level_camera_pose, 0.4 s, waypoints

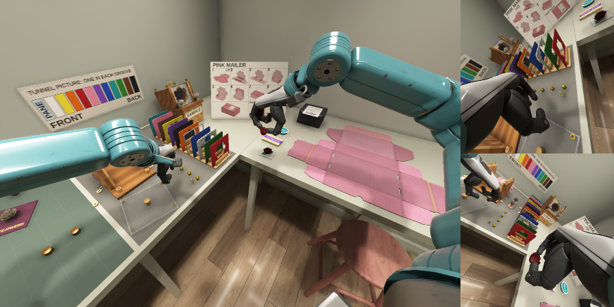R 98 257 406, 0 100 1, -65 0 76, 10, tips 17 28 106, 18 63 108, 6 44 71. L -182 374 346, 0 100 0, 5 0 -100, 12, tips 17 -28 106, 17 -66 108, 6 -43 74. Base. Head -28 40. Camera 460, 0 64 77, 100 0 0
R525564351500600501435500576010t500500500i500500500m500500500 L455593336500600500505500400012t500500500i500500500m500500500 B500500500 E500500

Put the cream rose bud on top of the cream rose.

R527564351501600500435500576008t500501500i500498499m500500501 L465603345500600500502500400013 B500499500 E501500
